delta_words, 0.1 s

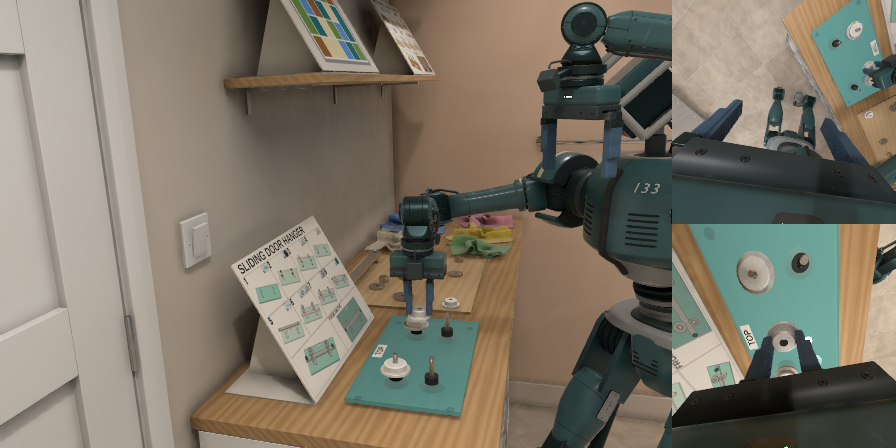R 152 457 1140, 0 100 -1, 95 -1 -31, 31. L 370 135 896, 0 100 0, -40 0 92, 110. Base. Camera 570, -1 23 97, 100 5 0

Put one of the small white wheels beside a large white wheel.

R right 4 near 57 tipaway 0 close 9 L right 0 tipaway 0 B500500500
